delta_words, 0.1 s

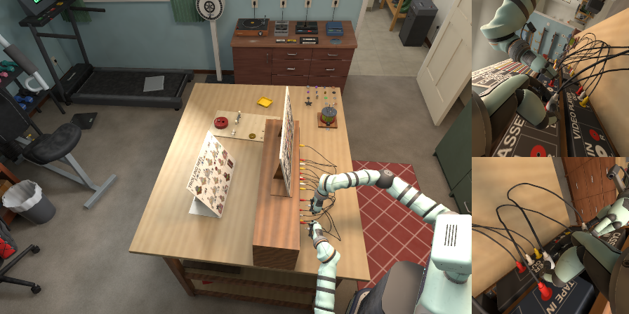R 297 1246 728, -32 82 47, -10 47 -88, 2, tips 15 28 90, 16 48 91, 5 38 53. L 271 1246 607, -34 80 48, -14 47 -87, 2, tips 15 -28 91, 16 -48 92, 6 -38 53. Base. Camera 1413, -5 76 65, 100 6 0

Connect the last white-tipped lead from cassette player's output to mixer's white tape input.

R left 14 down 4 away 2 tipleft 1 close 2t501510495i502490494m500500500 L left 12 down 1 away 1 tipaway 0 close 2t501496499i500505498m500500500 B500500500
